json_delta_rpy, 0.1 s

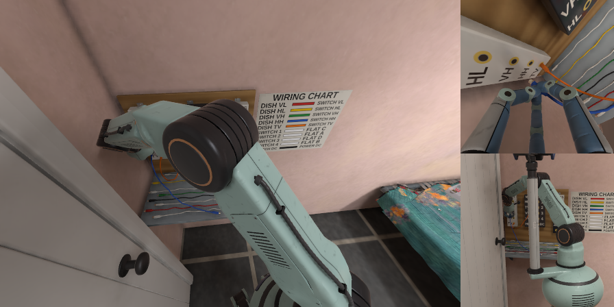R 630 283 1093, 60 -12 -79, -77 17 -62, 0, tips 0 -2 143, 9 2 146, -8 3 146. Base. Head -25 43. Camera 46 175 1544, 66 -31 -69, -42 -91 0

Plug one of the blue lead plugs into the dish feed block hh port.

{"arm": {"position": {"x": 4.6, "y": -5.0, "z": -6.3}, "rotation": {"roll": 0.0, "pitch": 0.3, "yaw": -1.8}, "grip": 0.27}}
